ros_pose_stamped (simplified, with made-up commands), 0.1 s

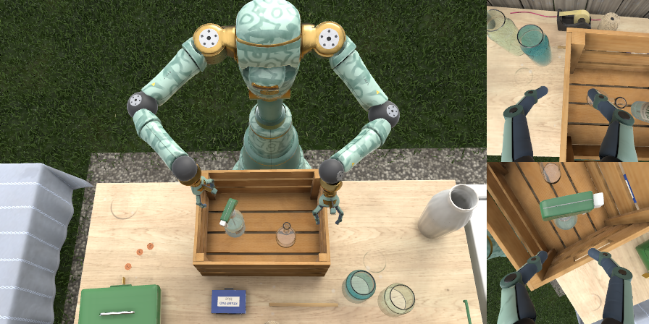R 434 -182 1152, 12 25 -96, 90 -44 0, 44, tips 0 -28 96, 0 27 97. L 503 164 1127, 57 0 -82, 0 -100 0, 44, tips 0 28 97, 0 -27 97. Camera 877 10 2382, -41 -7 -91, -2 100 -7
right_pose: {position: {x: 0.4340, y: -0.1821, z: 1.1515}, orientation: {x: -0.839, y: -0.526, z: -0.119, w: 0.073}}
right_gripper: {position: 0.0443}
right_thumb: {thumb_x: 0.0000, thumb_y: -0.0279, thumb_z: 0.0960}
right_index: {index_x: 0.0000, index_y: 0.0273, index_z: 0.0969}
left_pose: {position: {x: 0.5033, y: 0.1640, z: 1.1269}, orientation: {x: 0.954, y: -0.002, z: 0.301, w: 0.002}}
left_gripper: {position: 0.0438}
left_thumb: {thumb_x: 0.0000, thumb_y: 0.0277, thumb_z: 0.0965}
left_index: {index_x: 0.0000, index_y: -0.0270, index_z: 0.0968}

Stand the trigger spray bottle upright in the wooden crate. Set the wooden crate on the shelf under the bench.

right_pose: {position: {x: 0.4343, y: -0.1925, z: 1.1489}, orientation: {x: -0.890, y: -0.412, z: -0.176, w: 0.082}}
right_gripper: {position: 0.0441}
right_thumb: {thumb_x: 0.0000, thumb_y: -0.0282, thumb_z: 0.0960}
left_pose: {position: {x: 0.5031, y: 0.1639, z: 1.1269}, orientation: {x: 0.954, y: -0.002, z: 0.301, w: 0.002}}
left_gripper: {position: 0.0440}
left_thumb: {thumb_x: 0.0000, thumb_y: 0.0273, thumb_z: 0.0966}
left_index: {index_x: 0.0000, index_y: -0.0273, index_z: 0.0969}
